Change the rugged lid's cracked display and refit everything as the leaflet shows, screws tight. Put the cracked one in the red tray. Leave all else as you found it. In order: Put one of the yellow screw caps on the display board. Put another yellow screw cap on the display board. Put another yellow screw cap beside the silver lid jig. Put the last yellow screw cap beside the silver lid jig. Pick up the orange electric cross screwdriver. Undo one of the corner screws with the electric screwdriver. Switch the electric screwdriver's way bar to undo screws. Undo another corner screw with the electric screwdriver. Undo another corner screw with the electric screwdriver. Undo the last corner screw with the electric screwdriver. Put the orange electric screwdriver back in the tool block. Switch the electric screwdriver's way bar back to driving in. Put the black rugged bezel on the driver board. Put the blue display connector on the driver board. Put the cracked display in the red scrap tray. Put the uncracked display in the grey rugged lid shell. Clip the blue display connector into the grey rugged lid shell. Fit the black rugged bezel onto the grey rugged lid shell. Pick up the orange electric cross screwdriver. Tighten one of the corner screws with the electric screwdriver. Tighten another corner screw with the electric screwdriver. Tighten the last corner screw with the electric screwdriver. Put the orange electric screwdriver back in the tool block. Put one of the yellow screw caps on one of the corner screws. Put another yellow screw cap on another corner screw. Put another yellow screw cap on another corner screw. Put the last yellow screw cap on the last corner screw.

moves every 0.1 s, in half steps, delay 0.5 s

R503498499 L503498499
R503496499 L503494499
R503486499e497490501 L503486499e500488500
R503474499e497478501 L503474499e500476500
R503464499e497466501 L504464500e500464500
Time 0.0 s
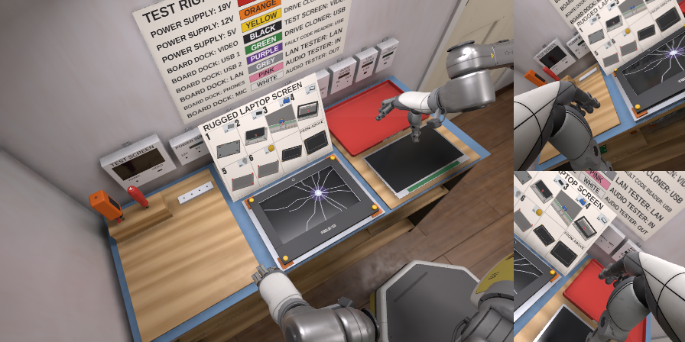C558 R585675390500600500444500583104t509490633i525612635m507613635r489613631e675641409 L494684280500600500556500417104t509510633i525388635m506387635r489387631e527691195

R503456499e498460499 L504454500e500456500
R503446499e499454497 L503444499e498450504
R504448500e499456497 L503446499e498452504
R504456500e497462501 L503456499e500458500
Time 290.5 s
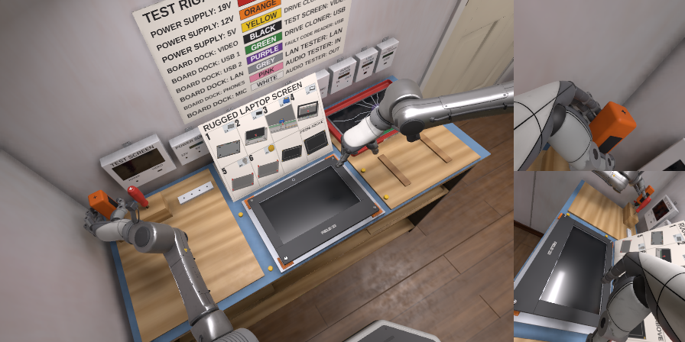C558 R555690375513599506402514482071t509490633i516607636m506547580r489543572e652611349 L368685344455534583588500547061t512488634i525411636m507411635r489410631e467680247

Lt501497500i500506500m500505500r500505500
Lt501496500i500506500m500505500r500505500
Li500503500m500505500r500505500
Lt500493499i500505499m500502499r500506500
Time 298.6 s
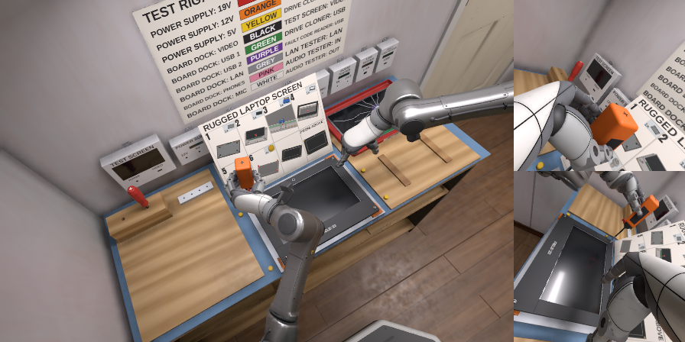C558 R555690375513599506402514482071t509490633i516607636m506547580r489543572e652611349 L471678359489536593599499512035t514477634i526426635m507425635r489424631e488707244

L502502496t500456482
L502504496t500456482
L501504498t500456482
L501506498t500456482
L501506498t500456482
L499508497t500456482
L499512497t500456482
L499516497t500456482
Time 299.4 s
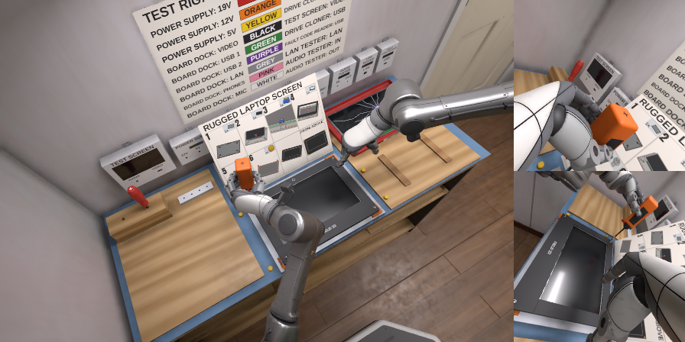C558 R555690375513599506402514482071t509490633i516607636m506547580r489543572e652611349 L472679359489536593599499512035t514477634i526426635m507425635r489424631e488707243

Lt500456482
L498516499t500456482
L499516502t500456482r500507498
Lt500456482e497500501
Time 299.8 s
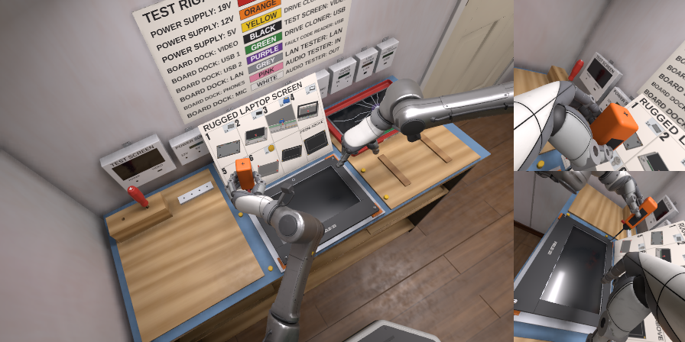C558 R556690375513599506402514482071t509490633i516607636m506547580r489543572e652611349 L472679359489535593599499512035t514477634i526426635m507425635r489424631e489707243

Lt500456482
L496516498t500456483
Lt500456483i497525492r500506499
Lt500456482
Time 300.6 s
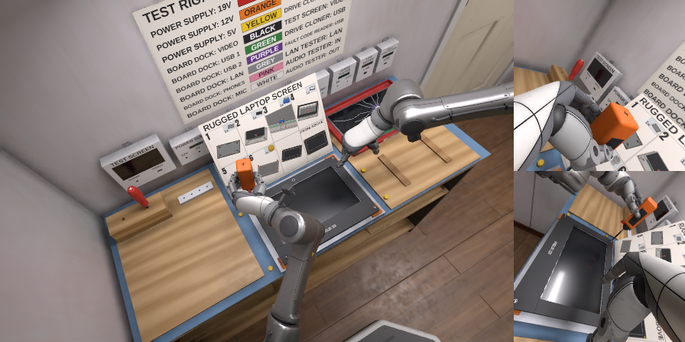C558 R556690375513599506402513482071t509490633i516607636m506547580r489543572e652612349 L472680359489535593599499512035t514477634i526426635m507424635r489423631e488708242

L499506497t501456482
Lt501456482
Lt501456483r499507499
Lt501456483
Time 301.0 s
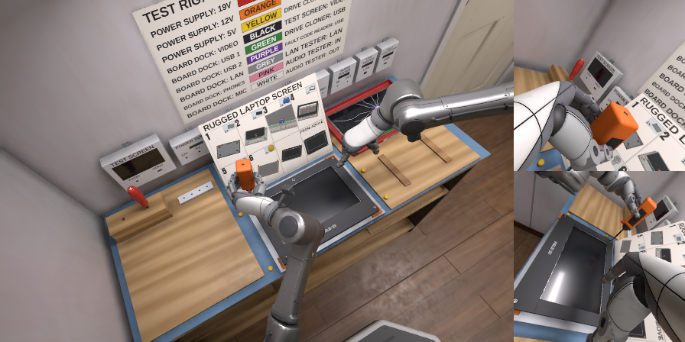C558 R556690375513599506402513483071t509490633i516607636m506547580r489543572e652612349 L472681359490535593599499512035t514477634i526425636m507424635r489424631e488708242

Lt501456482
L501506498t501456482r500508498
Lt501456482
L499506497t501456482
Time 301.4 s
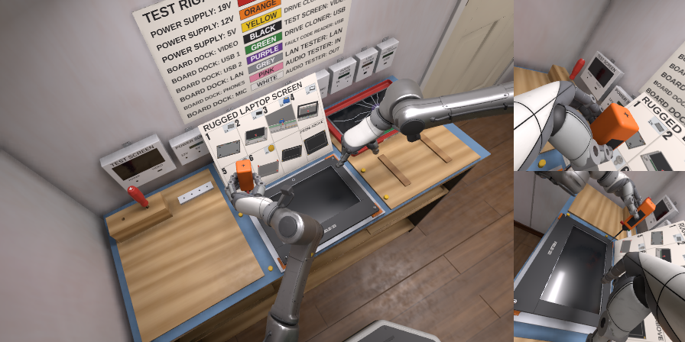C558 R555690375513599506402514482071t509490633i516607636m506547580r489543572e652611349 L471681359489535593599500512035t514477634i527426636m507424635r490423631e488708242

Lt501456482
L499508497t501456482i496525491
Lt501456482
Lt501456482m499513496
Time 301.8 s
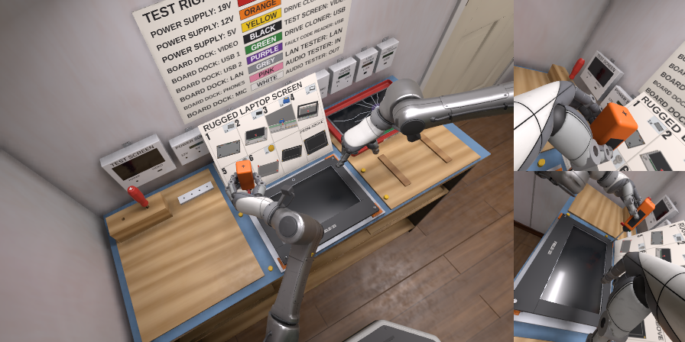C558 R556690375513599506402514482071t509490633i516607636m506547580r489543572e652611349 L472681359489535593599499512035t514476634i527425636m507424635r489423632e489708242

Lt501456482
Lt501456482
Lt501456482
Lt501456482
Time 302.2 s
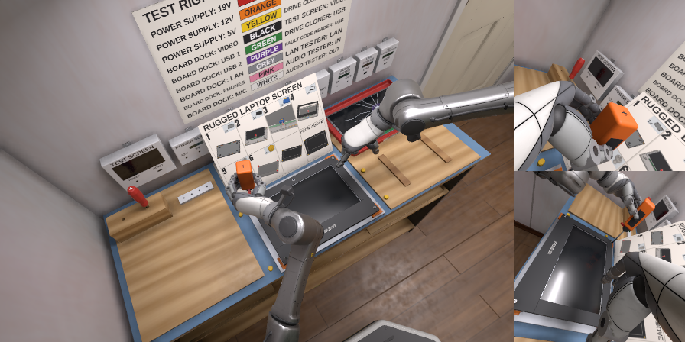C558 R556690375513599506402514482071t509490633i516607636m506547580r489543572e652611349 L472681359489535593599499512035t514476634i526425636m507424635r489424632e489708242

Lt502456482
L499510497t502456482
Lt502456482
Lt502456482
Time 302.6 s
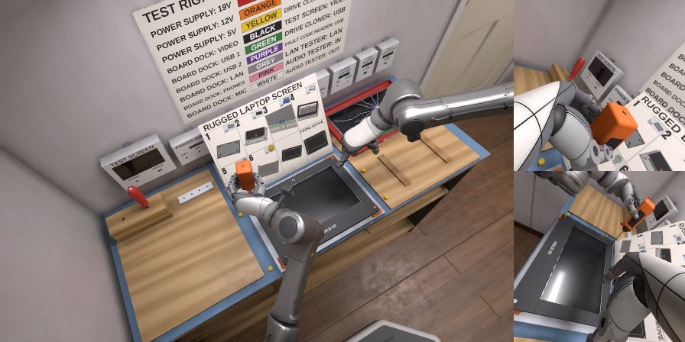C558 R556690375513599506402514482071t509490633i516607636m506547580r489543572e652612349 L472681359490535593599499512035t514476634i526425636m507424635r489424632e489708242

Lt502456482
Lt502456482i497526491
Lt502456482
Lt502456482
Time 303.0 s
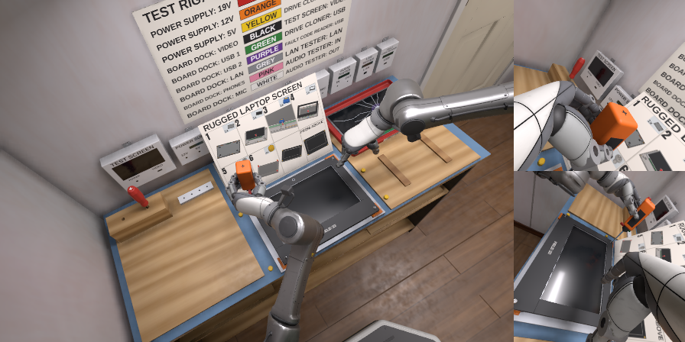C558 R556690375513599506402514482071t509490633i516607636m506547580r489543572e652612349 L472681359490535593599498512035t514476634i526425636m507424635r489424632e489708242

Lt502456482
Lt502456482
Lt502456482
Lt502456482
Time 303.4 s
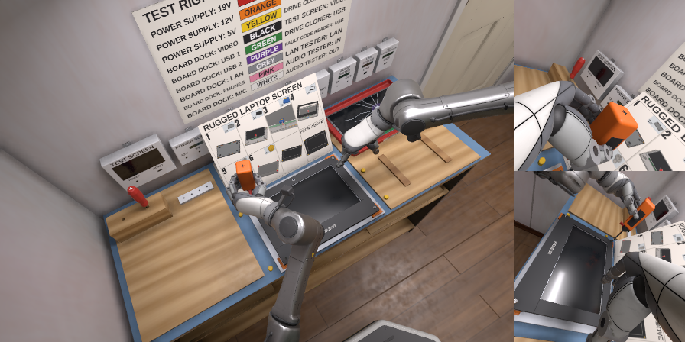C558 R556690375513599506402513482071t509490633i516607636m506547580r489543572e652612349 L472681359490535593599498512035t514476634i526425636m507424635r489424631e489708242

Lt502456482
L498504499497496501500t502456482
L500498500497492501500t502456482
L503494499500486500500t502456482
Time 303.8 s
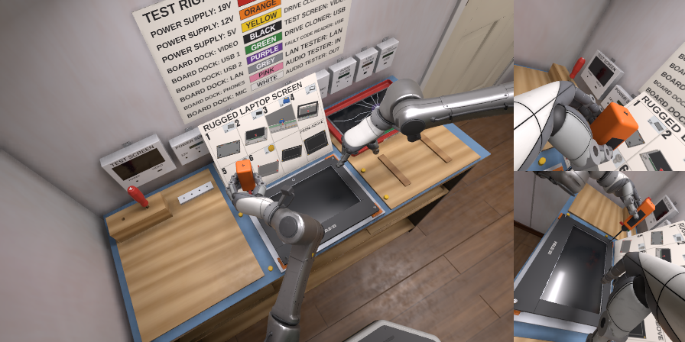C558 R556690375513599506402514482071t509490633i516607636m506547580r489543572e652612349 L472681359490535593599498512035t514477634i526425636m507424635r489424631e489708242

L505492498502482501500t502456482
L505492498502484501500t502456482
Lt502456482
Lt502456482
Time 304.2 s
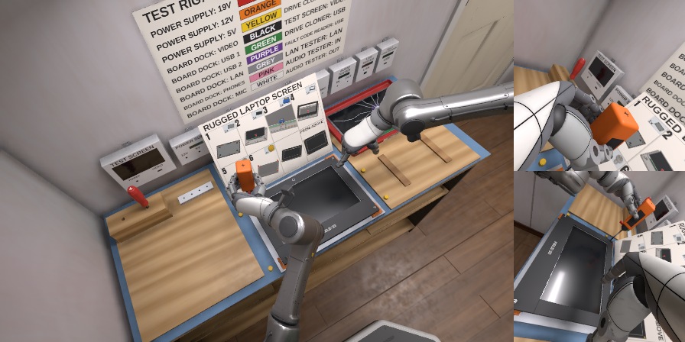C558 R555690375513599506402514482071t509490633i516607636m506547580r489543572e652612349 L472681359488536592599499514035t514477634i526425636m507424635r489424631e489708243

Lt502456482
Lt502456482
L499494497500510500500t502456482
L495490497500522500500t502456482e468492475
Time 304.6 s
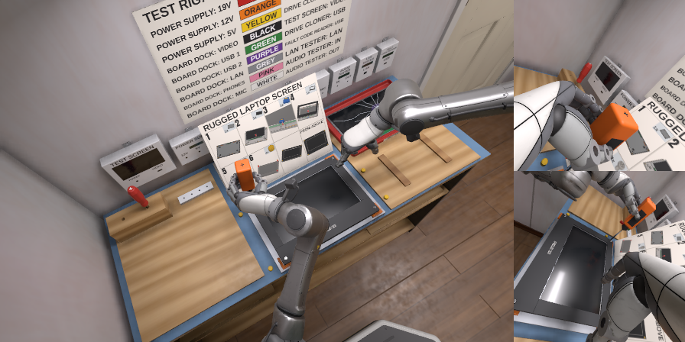C558 R555690375513599506402514482071t509490633i516607636m506547580r489543572e652611349 L472681359478536591597499524035t514477634i526425636m507424635r489424631e493708247

L496486496502520501500t502456482
L498482495502510501500t502456482
L502476496t502456482
L501472498t502456482
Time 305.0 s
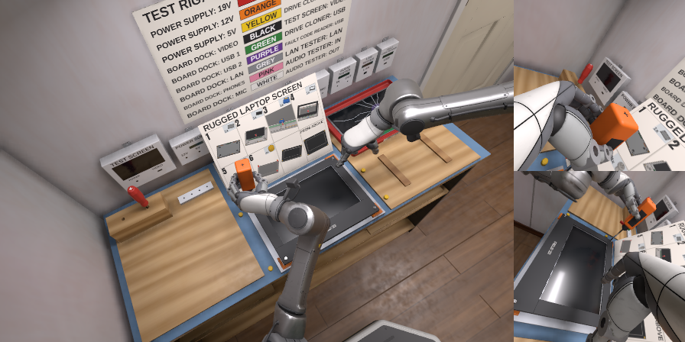C558 R555690375513599506402514482071t509490633i516607636m506547580r489543572e652611349 L472680359479536591597499523035t514477634i526425636m507424635r489424631e492708247

L501478498t502456482
Lt502456482
L502494496t502456482
Lt502456482
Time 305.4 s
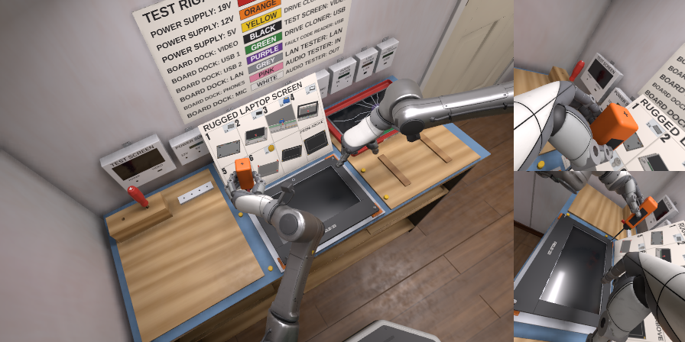C558 R555690375513599506402514482071t509490633i516607636m506547580r489543572e652611349 L471678359489536593599499512035t514477634i526425636m507424635r489424631e488706244

Lt502456482
Lt502456482i496526491
L501498498t502456482
L501504498t502456482
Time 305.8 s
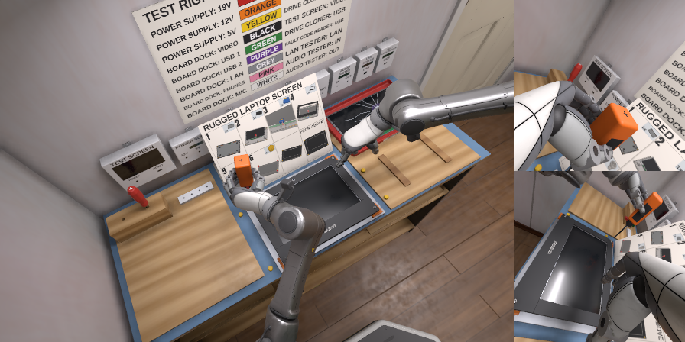C558 R555690375513599506402514482071t509490633i516607636m506547580r489543572e652611349 L471675359489536593599499513035t514477634i526425636m507424635r489424631e488706245

L501510498t502456482
L499512497t502456482
L499510497t502456482
L501504498t502456482
Lt502456482
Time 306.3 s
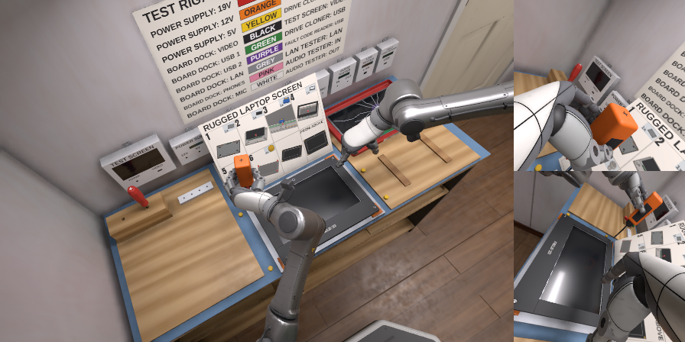C558 R555690375513599506402514482071t509490633i516607636m506547580r489543572e652611349 L472675359489536593599499513035t514477634i524425636m507424635r489424631e488706245

Lt502456482
Lt502456482
L499498497t502456482
L498500499t502456482
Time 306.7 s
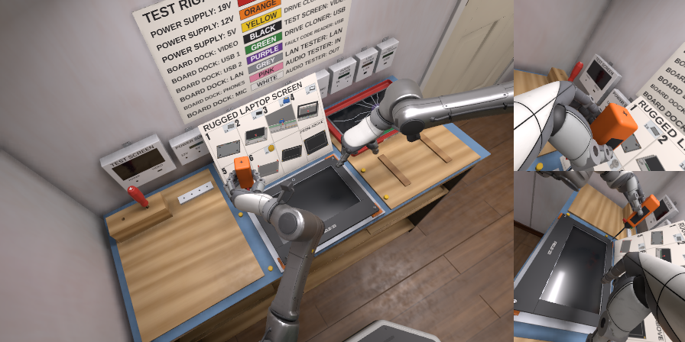C558 R555690375513599506402514482071t509490633i516607636m506547580r489543572e652611349 L471678359489536593599499513035t514477634i524425636m507424635r489424631e489707244

L497502501t502456482e493494501
L500504500t502456482
L501504498t502456482
L502506496t502456482
L502504496t502456482i498526491
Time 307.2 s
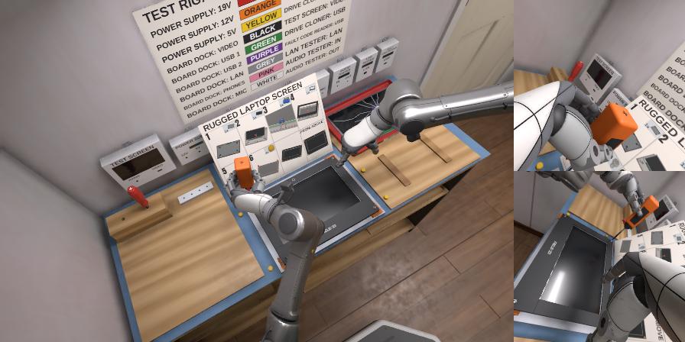C558 R555690375513599506402514482071t509490633i516607636m506547580r489543572e652611349 L471678360489536593599499512035t514477634i524425636m507424635r489424631e489707244

L499504497t502456482
L499508497t502456482
L499512497t502456482
L501516498t502456482
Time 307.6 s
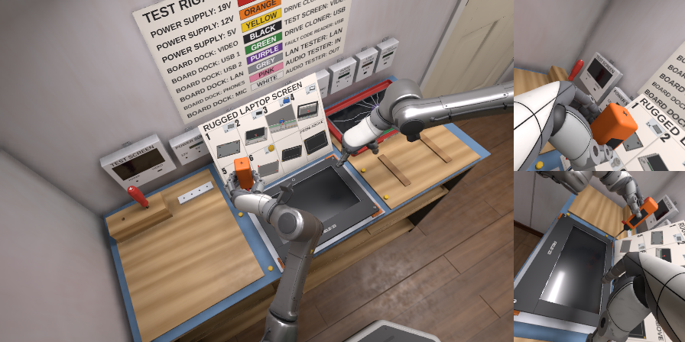C558 R555690375513599506402514482071t509490633i516607636m506547580r489543572e652611349 L471680360489536593599499512035t514477634i524425636m507424635r489424631e488707243

Lt502456482
Lt502456482
Lt502456482
Lt502456482
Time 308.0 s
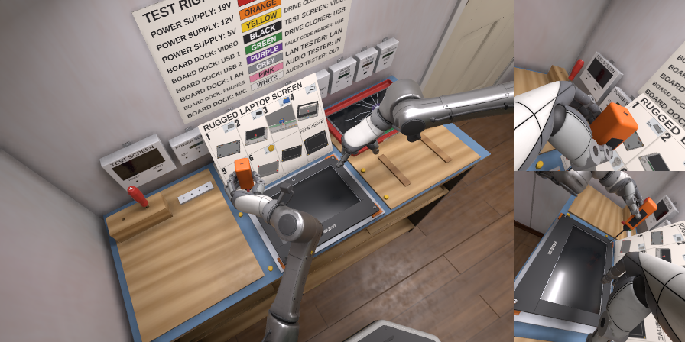C558 R556690375513599506402514482071t509490633i516607636m506547580r489543572e652611349 L471680360489535593599499512035t514476634i525425636m507424635r489424631e489707243

Lt502456482
Lt502456482
L497514501t502456482
Lt502456482
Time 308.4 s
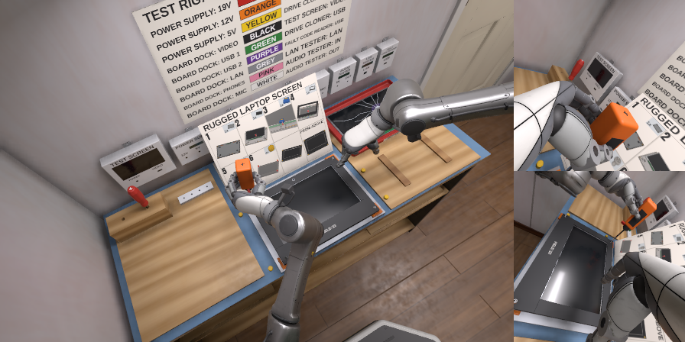C558 R556690375513599506402513482071t509490633i516607636m506547580r489543572e652611349 L471680360488535593599500512035t514476634i525425636m507424635r489424631e489708243

L498514499t502456482
Lt502456482
Lt502456482
Lt502456482
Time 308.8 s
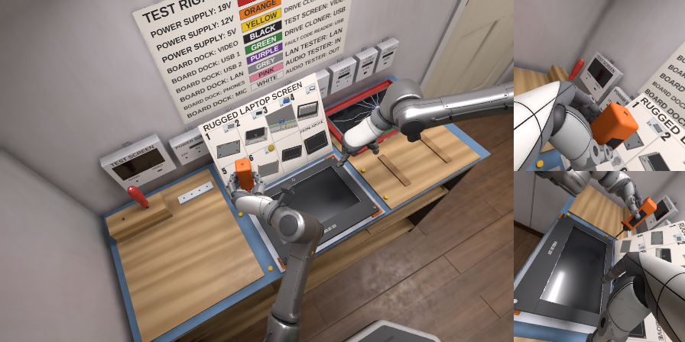C558 R556690375513599506402514482071t509490633i516607636m506547580r489543572e652612349 L471681360489535593599500512035t514476634i525425636m507424635r489424631e489708243

Lt502456482
Lt502456482
L498514499t502456482
Lt502456482
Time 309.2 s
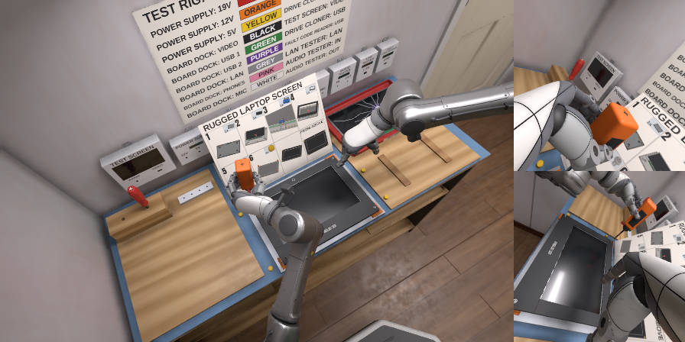C558 R556690375513599506402513482071t509490633i516607636m506547580r489543572e652611349 L471681360489535593599500512035t514476634i525425636m507424635r489424631e489708243

Lt502456482
Lt502456482
Lt502456482
Lt502455481i497524492m500510497
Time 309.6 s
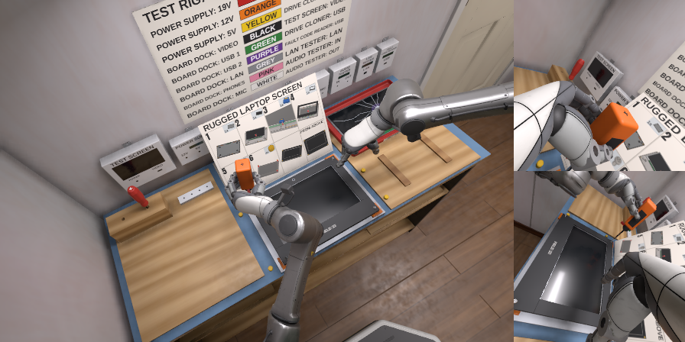C558 R556690375513599506402514482071t509490633i516607636m506547580r489543572e652611349 L471681360489535593599500512035t514476634i525425636m507424635r489424631e489708243

L498510499t502455481
L500504500496500498500t502455482
L500498500498496499500t502455482
L503496499498488499500t502454482
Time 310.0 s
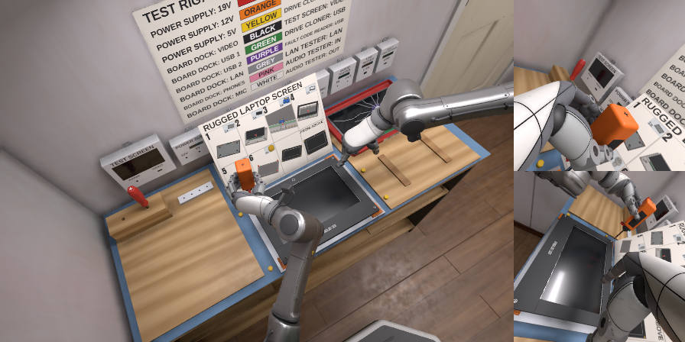C558 R556690375513599506402513482071t509490633i516607636m506547580r489543572e652611349 L471681360487535593599499514036t514478634i525426635m507426634r489426631e490708243

L503494499500486500500t502454481
L503492499500492500500t502454481
L502488496500498500500t502454481
L502484496t502455481
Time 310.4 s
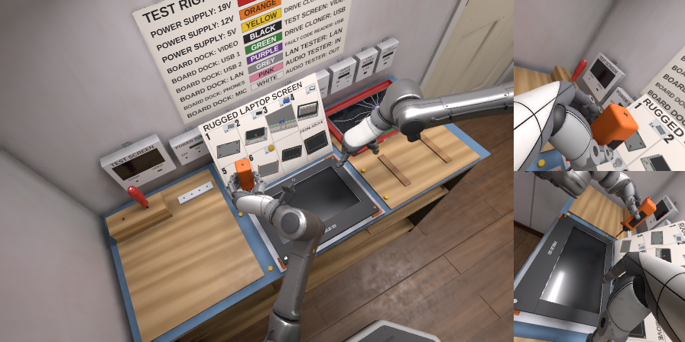C558 R555690375513599506402514482071t509490633i516607636m506547580r489543572e652611349 L471681360484535592599499517036t514478634i524426635m507426634r489426631e491708245

L500482496500502500500t502455482e491490504
L499482497500508500500t502455482e485490499
L500480496500512500500t502455482e481492493
L502474492502514501500t502455482
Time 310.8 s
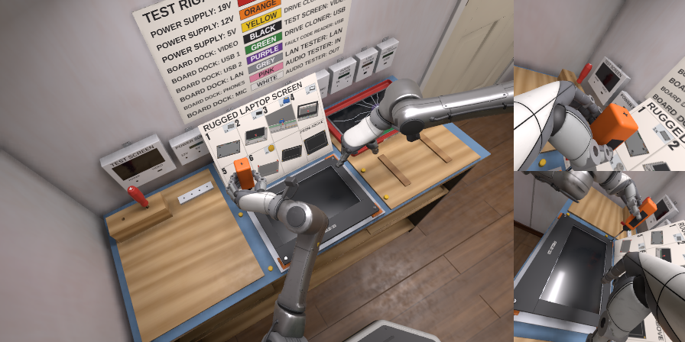C558 R555690375513599506402514482071t509490633i516607636m506547580r489543572e652611349 L471680360478536591597499524036t514477634i524426635m507425635r489425631e493707248

L508472479504512502500t502455482
L524476447504508502500t502455482
L541482418504502502500t502455482e501526458
L549488404502498501500t502455482e506530456
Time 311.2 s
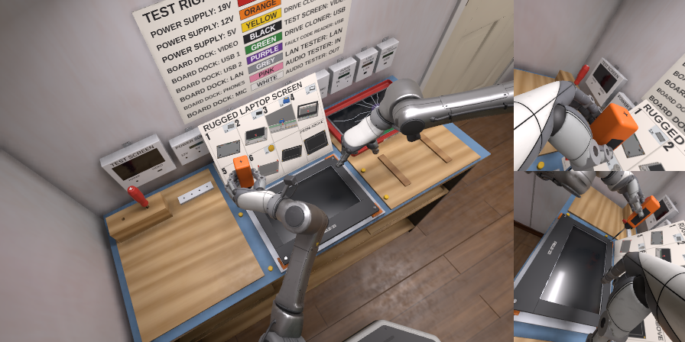C558 R555690375513599506402514482071t509490633i516607636m506547580r489543572e652611349 L471677360482536592598499519036t514477634i523426635m507425635r489425631e491706247

L552494401500496500500t502455482e514530460
L552496401500494500500t502455482e520532461
L552496401500494500500t502455482e522530464
L551496403500494500500t501455481e523528467
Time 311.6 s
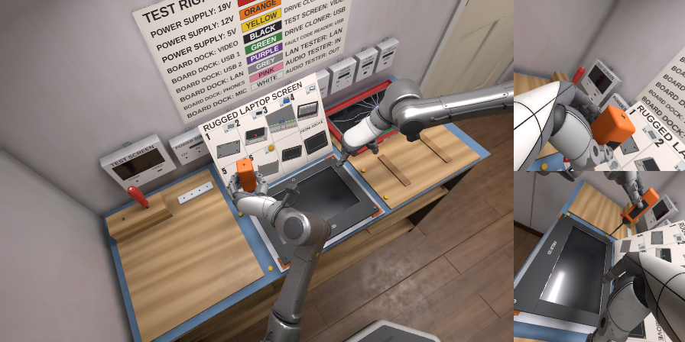C558 R555690375513599506402514482071t509490633i516607636m506547580r489543572e652611349 L476672350487534593599500514036t514477634i523426635m507425635r489425631e489709241

L550500404t501455481r500507498e550540467
L547510412500496500500t501455481e588558459
L540520426500496500500t501455482e607560453
L523530458t501455482e586544454
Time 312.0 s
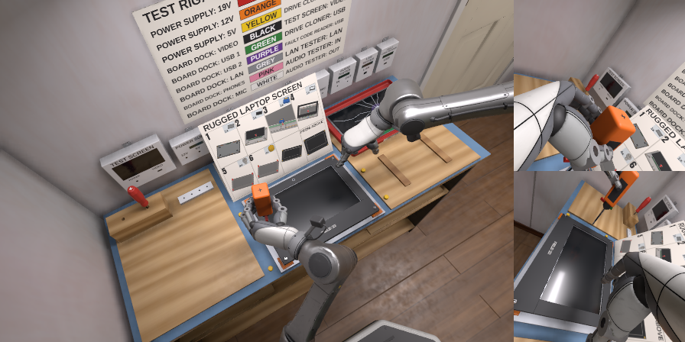C558 R555690375513599506402514482071t509490633i516607636m506547580r489543572e652611349 L487671329484534593599500517036t514477634i523426635m507425635r489425631e493715232

L507532486t501455482
L499520497t501455482
Lt501455482
Lt501455482
